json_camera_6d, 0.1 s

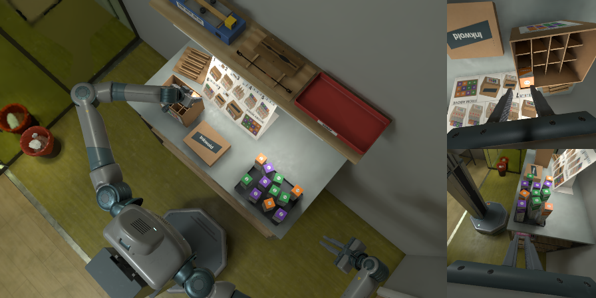R 424 386 1388, -39 -12 91, 64 -74 18, 16. L -142 -265 1665, 37 -13 92, -77 -60 22, 48. Base. Camera 1723, -5 -28 -96
{"right": {"position": [0.424, 0.386, 1.388], "rotation": [-0.655, -0.658, -0.372, 0.645, -0.743, 0.179], "gripper": 0.016}, "left": {"position": [-0.142, -0.265, 1.665], "rotation": [-0.524, 0.788, 0.323, -0.767, -0.602, 0.221], "gripper": 0.048}, "base": [0.000, 0.000, 0.000]}

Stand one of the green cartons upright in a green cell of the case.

{"right": {"position": [0.425, 0.386, 1.388], "rotation": [-0.654, -0.658, -0.373, 0.645, -0.743, 0.179], "gripper": 0.016}, "left": {"position": [-0.113, -0.221, 1.640], "rotation": [-0.537, 0.779, 0.325, -0.756, -0.615, 0.224], "gripper": 0.048}, "base": [0.000, 0.000, 0.000]}
